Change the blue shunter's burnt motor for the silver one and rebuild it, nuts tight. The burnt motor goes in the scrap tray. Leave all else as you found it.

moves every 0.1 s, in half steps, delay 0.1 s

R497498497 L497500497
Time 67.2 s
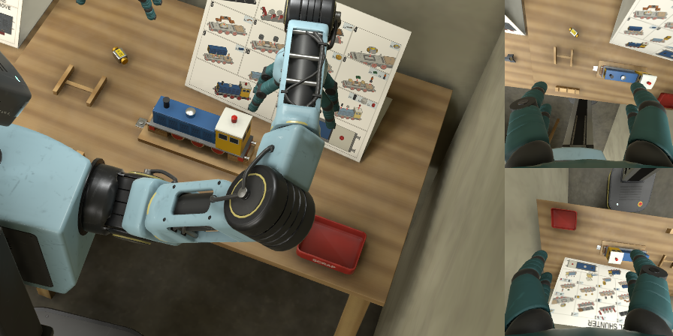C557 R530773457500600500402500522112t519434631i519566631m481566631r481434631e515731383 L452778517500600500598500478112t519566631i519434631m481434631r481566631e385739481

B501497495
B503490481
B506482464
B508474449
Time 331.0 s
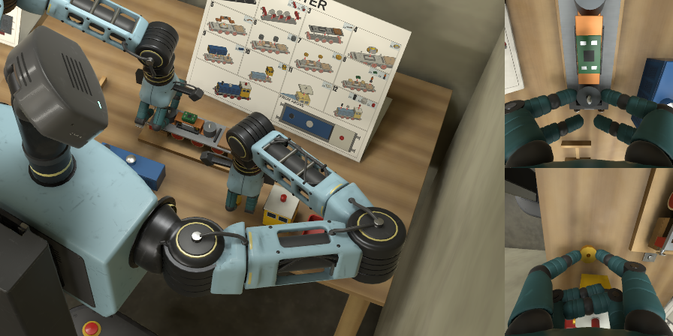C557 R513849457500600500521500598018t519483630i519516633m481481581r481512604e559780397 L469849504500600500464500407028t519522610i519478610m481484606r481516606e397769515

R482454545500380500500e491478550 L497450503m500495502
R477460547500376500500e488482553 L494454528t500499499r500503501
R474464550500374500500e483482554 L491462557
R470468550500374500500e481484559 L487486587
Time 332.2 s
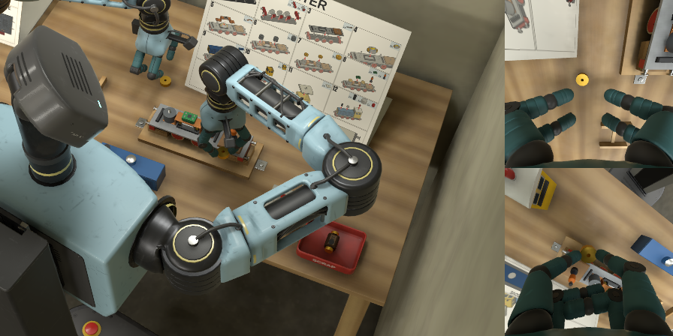C557 R500833479500600500404500473017t519483630i519516633m481481581r481512604e550773422 L465846535500600499464499407034t519525609i519475610m481475609r481525609e393771515

R465486529502374501500
R468486526502374501500
R471490525500374500500
R473492524500376500500e475496531 L499498497502500501500
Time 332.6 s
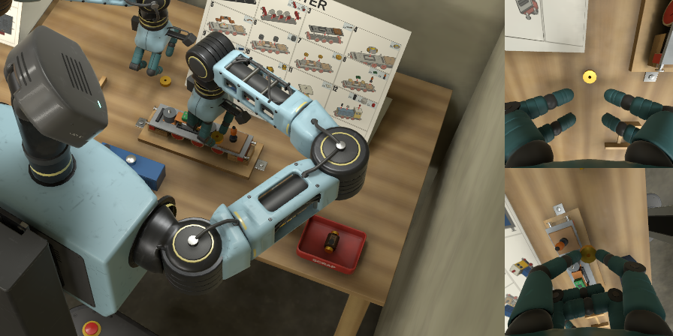C557 R493831485500600500452500412017t519483630i519516633m481481581r481512604e545773430 L464848538500600500464500407034t519525609i519475610m481475609r481525609e394772515

R476494523500380500500
R480498522502398501500
R484502524502418501500
R488508521502442501500
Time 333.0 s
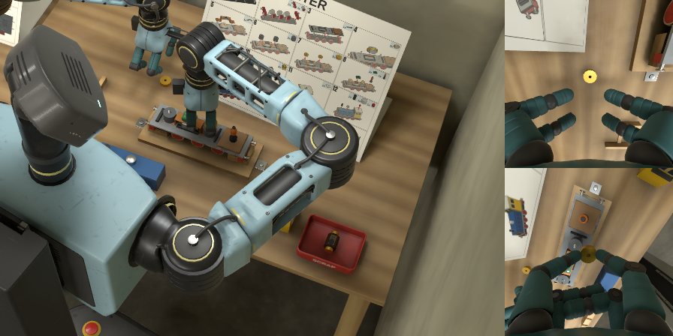C557 R489830489500600499514499401017t519483630i519516633m481481581r481512604e541772434 L464848538500600500464500407034t519525609i519475610m481475609r481525609e394771515

R491512518500462500500
R494510510
hold
hold
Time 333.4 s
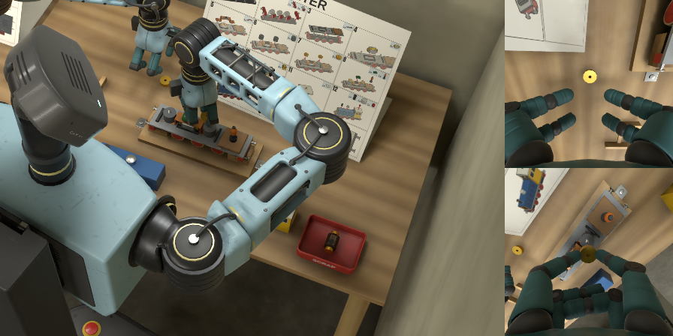C557 R488832492500600499534499406017t519483630i519516633m481481581r481512604e540773436 L464848538500600500464500407034t519525609i519475610m481475609r481525609e394771515

hold
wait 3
L501498496
hold
hold
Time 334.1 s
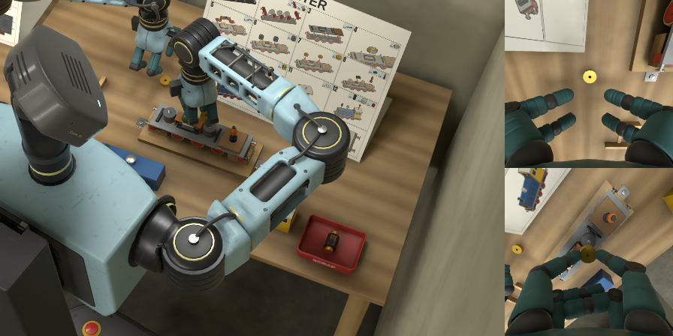C557 R488832492500600499535499406017t519483630i519516633m481481581r481512604e540774436 L465848538500600500464500407034t519525609i519475610m481475609r481525609e394771515

hold
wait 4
Lt500492508i500506504m500506504r500494504
hold
Lt500491508i500506504m500509500r500494504
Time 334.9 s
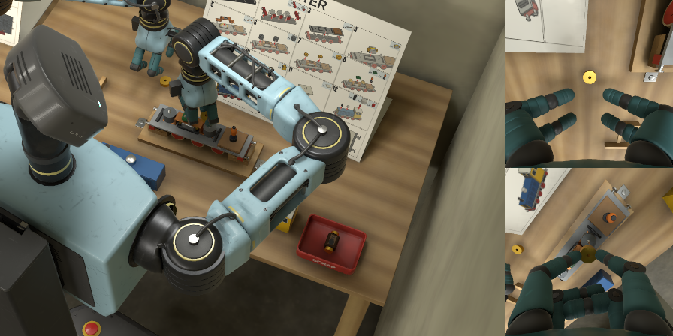C557 R488832492500600499535499406017t519483630i519516633m481481581r481512604e540774436 L465848538500600500464500407026t519520616i519478612m481479612r481522612e394771515

Lt500492507i500506504m500513493r500494504
Lt500497508i500507504m500513492r500493504
Lt500502508i500507503m500512493r500493503
Lt500508508i500507503m500510495r500496504
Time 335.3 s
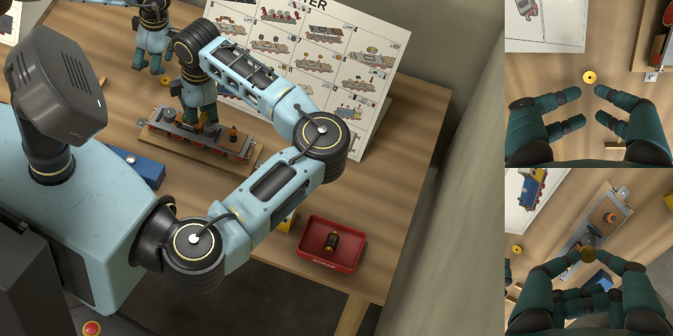C557 R488832492500600499535499406017t519483630i519516633m481481581r481512604e540774436 L465848538500600500464500407014t519515625i519485617m481492606r481515616e394771515

Lt500509506i500505503m500509495r500500504
Li500502503m500509495r500503504
Li500499504m500509495r500504504
Li500497504m500508495r500504504
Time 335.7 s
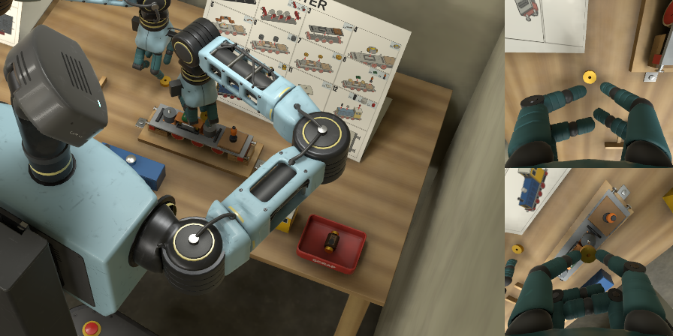C557 R488832492500600499535499406017t519483630i519516633m481481581r481512604e540774436 L465848538500600500464500407019t519524631i519489620m481503600r481515621e394771515

Li500497504m500508495r500504504
Li500496504m500508494r500505504
Li500496504m500508494r500505504
Li500495504m500507494r500493502
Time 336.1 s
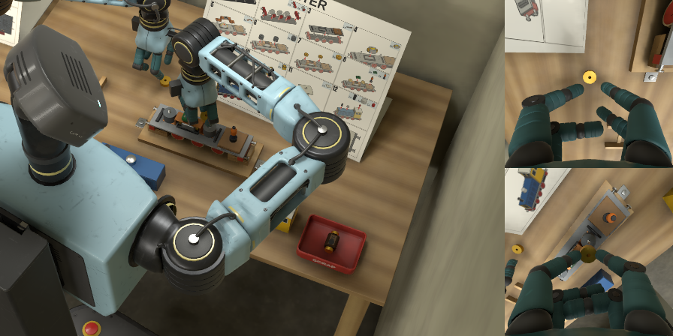C557 R488832492500600499535499406017t519483630i519516633m481481581r481512604e540774436 L465848538500600500464500407024t519524631i519484625m481512594r481521626e394771515

Li500495504m500507493r500483493
Li500495504m500507493r500483493
Li500495504m500505494r500484492
Li500496502r500485490
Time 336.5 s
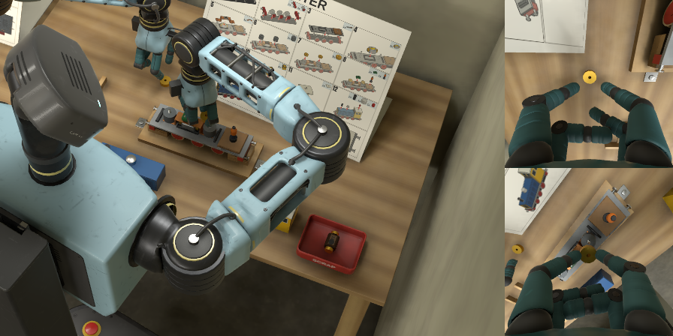C557 R488832492500600499535499406017t519483630i519516633m481481581r481512604e540774436 L465848538500600500464500407030t519524631i519478630m481519586r481505620e394771515

Lr500486489
Lm500501500r500486489
Lr500487488
Lr500488487
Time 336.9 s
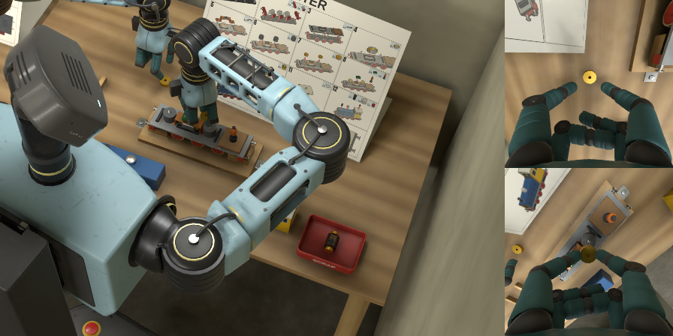C557 R488832492500600499535499406017t519483630i519516633m481481581r481512604e540774436 L465848538500600500464500407032t519524631i519476631m481520582r481493612e394771515

Lr500489487
Lr500489487
Lr500490487
Lr500490486
hold
R501500498500498500500 L499502497
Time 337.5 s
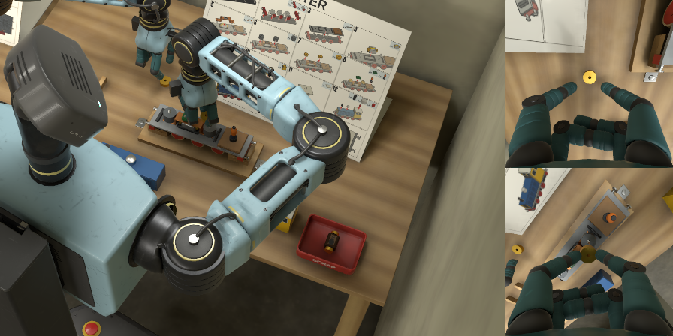C557 R488832492500600499535499406017t519483630i519516633m481481581r481512604e540774436 L465848538500600500464500407032t519524631i519476631m481519581r481488605e394771515

R503500499500494500500 L500512496r500491486
R505502498498490499500 L500524496
R508504497496484500500 L500538496500498500500
R510508497494478500500 L499548497
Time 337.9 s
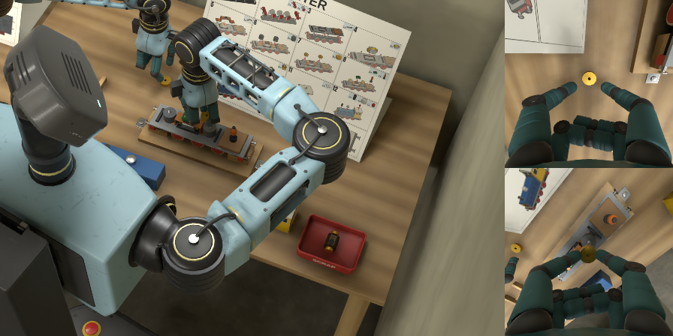C557 R489832492500600499539499408017t519483630i519516633m481481581r481512604e540774436 L465850537500600500464500407032t519524631i519476631m481519581r481488605e394772516

R510510497494470500500 L499546497
R510512495492468499500 L499536497
R509510495492470499500 L499522497
R506510496494476500500 L499510497
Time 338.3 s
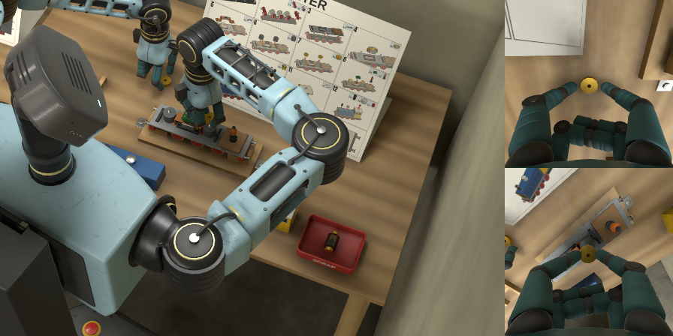C557 R490834492501600494554494416017t519483630i519516633m481481581r481512604e539775436 L465857537500600500465500406032t519524631i519476631m481519581r481488604e396776516

R505510498496484499500
R505512498
R505508498500496500500
hold
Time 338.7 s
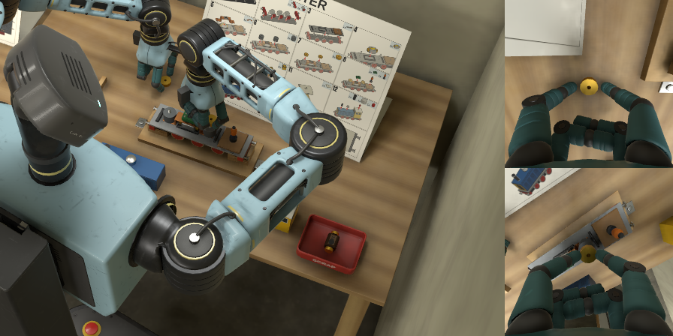C557 R491836492502600492560493420017t519483630i519516633m481481581r481512604e539776437 L465858537500600500465500406032t519524631i519476631m481519581r481488604e396776516

R501504496
R500506496
R499508497
R501506498e499498504
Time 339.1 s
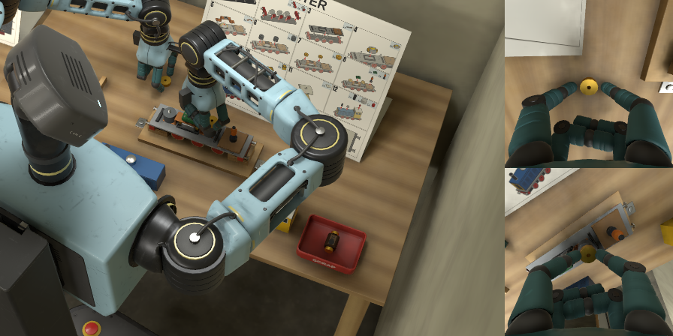C557 R491837491502600493560493421017t519483630i519516633m481481581r481512604e539777436 L465858537500600500465500406032t519524631i519476631m481519581r481488604e396776516

R501504498e494494504
hold
hold
hold
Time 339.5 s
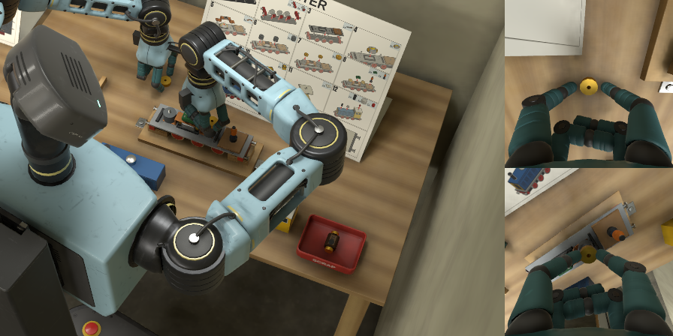C557 R491837492502600493560493421017t519483630i519517633m481481581r481512604e539775436 L465858537500600500465500406032t519524631i519476631m481519581r481488604e396776515

hold
hold
hold
hold
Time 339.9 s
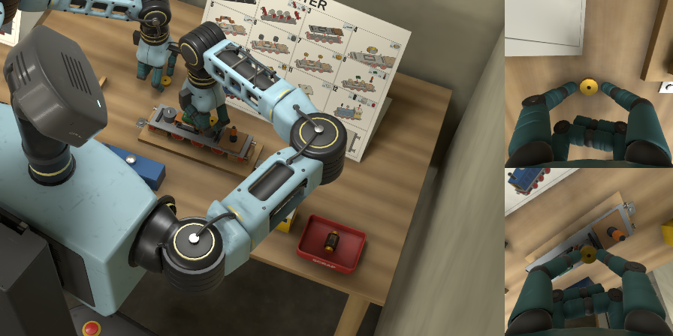C557 R491837492502600493560493421017t519483630i519517633m481481581r481512604e539775436 L465858537500600500465500406032t519524631i519476631m481519581r481488604e396776516

R497492497
R495482496502498501500e503506499
R491474494507498503500
R488472491512498503500
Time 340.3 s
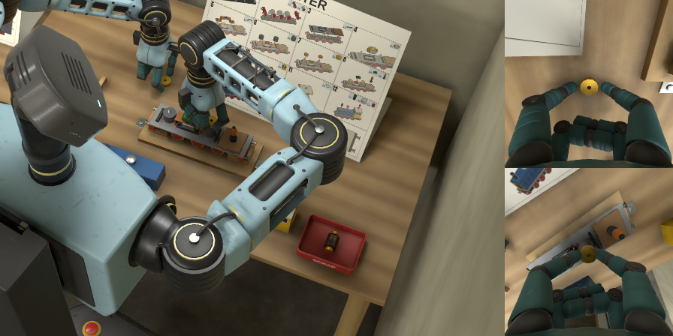C557 R491836491502600494561494421017t519483630i519517633m481481581r481512604e539776436 L465858537500600500465500406032t519524631i519476631m481519581r481488604e396776516

R487476490512498503500
R487482490509498504500
R492488493506500502500
hold
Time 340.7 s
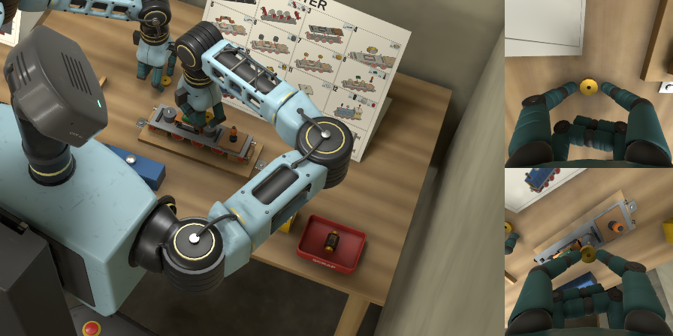C557 R489832490500600500562500421017t519483630i519517633m481481581r481512604e541775434 L465858537500600500465500406032t519524631i519476631m481519581r481488604e396776516

hold
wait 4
R500500500
R504502501496500499500
R506506502495498496500
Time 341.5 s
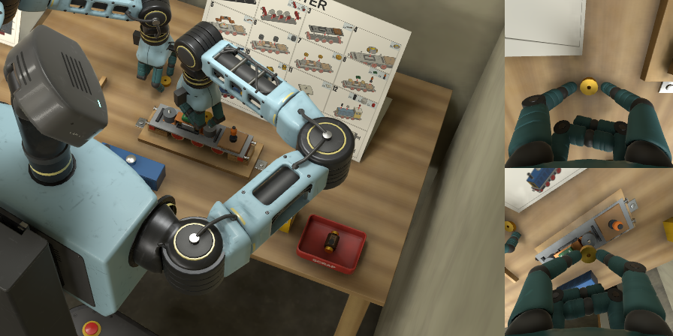C557 R489832490500600500561500421017t519483630i519517633m481481581r481512604e541775434 L465858537500600500465500406032t519524631i519476631m481519581r481488604e396776516

R506508502493498495500
R506510502491500494500
R506510502490500494500
R503510503491500494500
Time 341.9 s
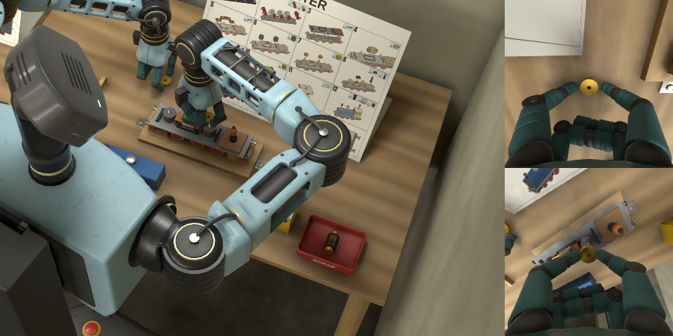C557 R490834491502600496562495421017t519483630i519517633m481481581r481512604e539775436 L465858537500600500465500406032t519524631i519476631m481519581r481488604e396776516

R502508501493500495500
R502510501
R501510498499500497500
R501508498
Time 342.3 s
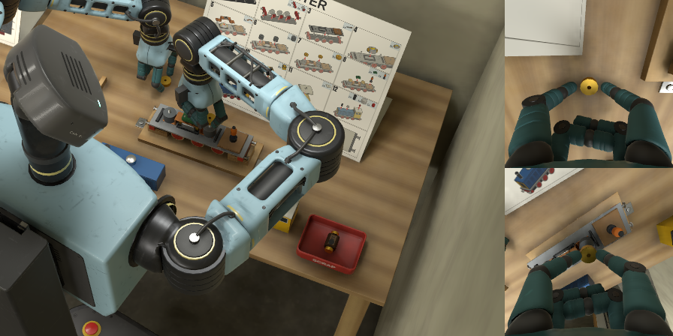C557 R490835492505600492562490422017t519483630i519517633m481481581r481512604e537776438 L465858537500600500465500406032t519524631i519476631m481519581r481488604e396776516

hold
R499504497
R499506497
R499508497
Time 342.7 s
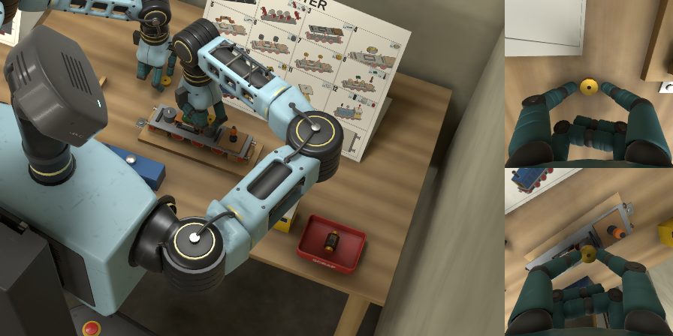C557 R490836492505600492562490422017t519483630i519517633m481481581r481512604e537776438 L465858537500600500465500406032t519524631i519476631m481519581r481488604e396776516

R501508498
hold
hold
hold
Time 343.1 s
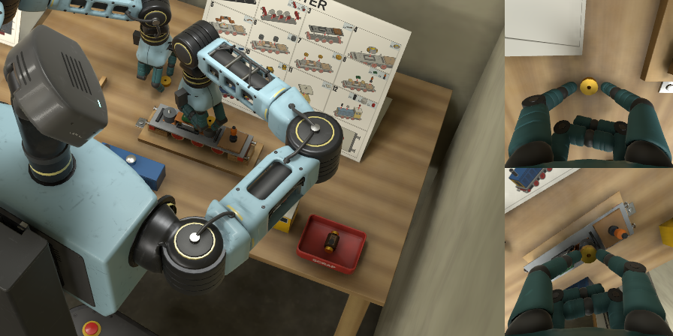C557 R490838492505600492562490422017t519483630i519517633m481481581r481512604e537777438 L465858537500600500465500406032t519524631i519476631m481519581r481488604e396776516

hold
hold
hold
hold
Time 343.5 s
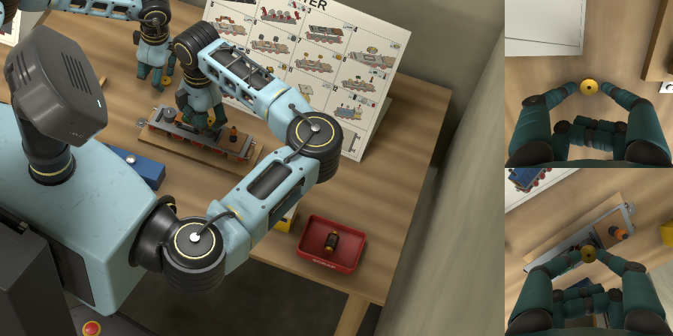C557 R491838492505600492562490422017t519483630i519517633m481481581r481512604e537777438 L465858537500600500465500406032t519524631i519476631m481519581r481488604e396776516

R499500497
R499502497
R499504497
R499504497500506500500
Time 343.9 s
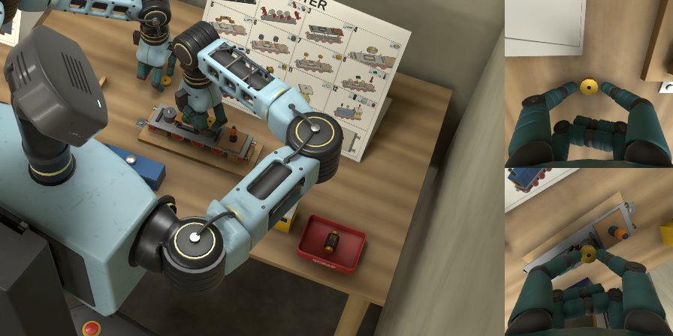C557 R490838492505600492562490422017t519483630i519517633m481481581r481512604e537777438 L465858537500600500465500406032t519524631i519476631m481519581r481488604e396776516

R497504503500534500500
R494502509504570501500
R495500513506606502500
R497498518508630501500e503502497
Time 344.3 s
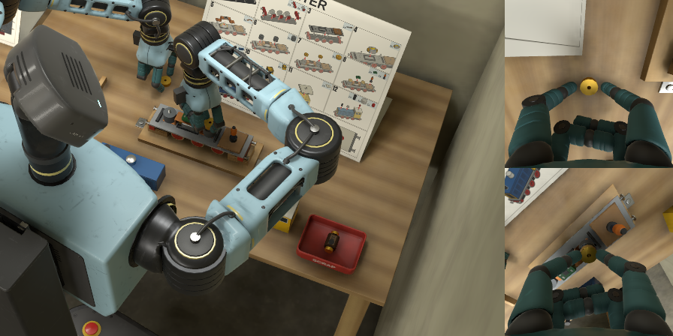C557 R490839493502600492535491407018t518483630i519517633m481481581r481512604e537778438 L465858537500600500465500406032t519524631i519476631m481519581r481488604e396776516

R501498520509644499500 Le506498500
R505498519510648497500
R508498518509650495500
R513500516507650494500
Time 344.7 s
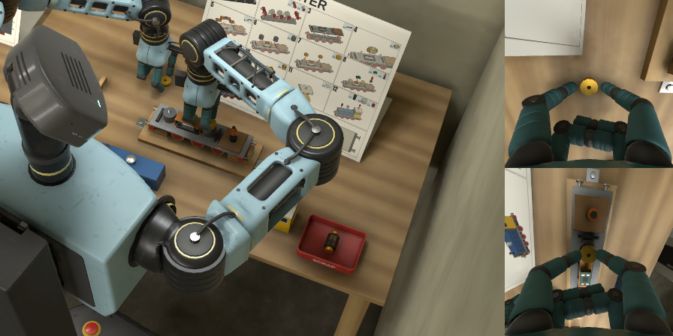C557 R490839496498600496456496410018t518483630i519517633m481481581r481512604e538778437 L465858537500600500465500406032t519524631i519476631m481519581r481488604e396776515

R516500513505650493500
R520498510504650495500
R522498504503652497500e507500494
R523498501501652498500e507498494
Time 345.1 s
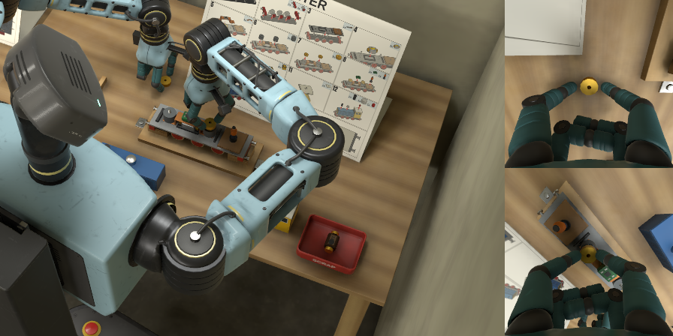C557 R492839499499600499407499463018t518482630i519516632m481481581r481512604e538779437 L465858537500600500465500406032t519524631i519476631m481519581r481488604e396776515

R523500496501650498500e507500494
R523500492501650498500e511500489
R521498485501650498500e514500486
R518498481500650500500e515500484
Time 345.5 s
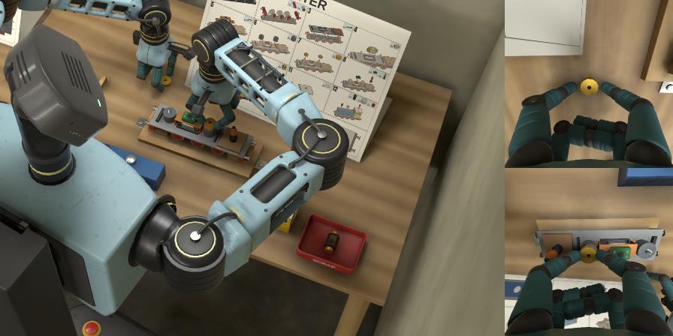C557 R497839498500600500416500555018t518482630i519516632m481481581r481512604e540778435 L465858537500600500465500406032t519524631i519476631m481519581r481488604e396776516

R513500477500652500500e515502484
R509500476500650500500e511506487
R504500474498650499500e512506485
R499498474498650499500e508506490
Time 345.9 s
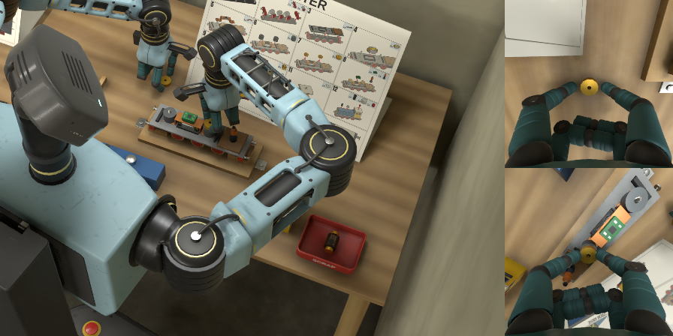C557 R499839496500600500475500597018t518482630i519516632m481481581r481512604e542779433 L465858537500600500465500406032t519524631i519476631m481519581r481488604e396776516

R495498474498652499500e508502490
R491498475500652500500e504504495
R485500477500650500500e504502495
R481500482500648500500e500504500
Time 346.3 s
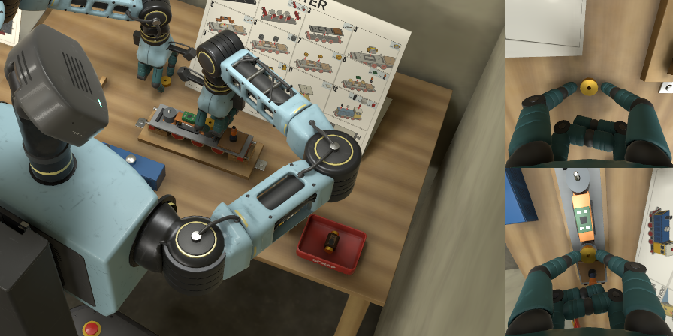C557 R498839491500600500564500576018t518482630i519516632m481481581r481512604e544779430 L465858537500600500465500406032t519524631i519476631m481519581r481488604e396776515

R480500486500638500500e496504505
R480498490500622500500e496502505
R485498494500584500500
hold
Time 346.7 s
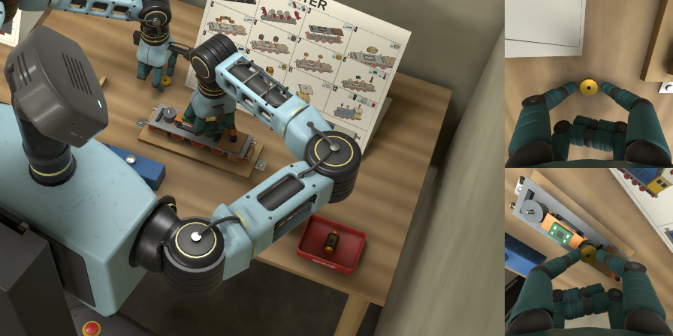C557 R495839490500600500598500518018t518482630i519516632m481481581r481512604e544779431 L465858537500600500465500406032t519524631i519476631m481519581r481488604e396776515

hold
R497500497499506502500
hold
hold
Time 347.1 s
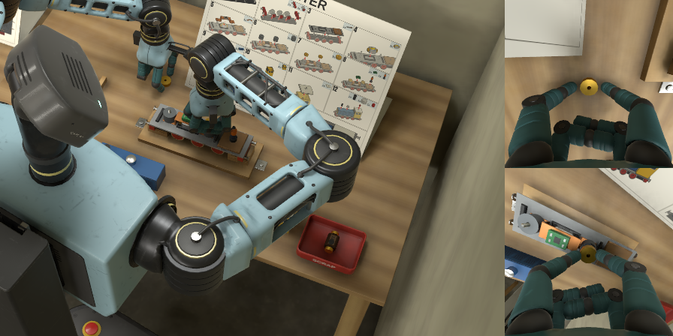C557 R495839490500600500600500509018t518482630i519516632m481481581r481512604e544780431 L465858537500600500465500406032t519524631i519476631m481519581r481488604e396776515

R499498497500500500500
Rt500495500i500507500
Rt500492500i500511500
Rt500491500i500511500
R498500499t500496500
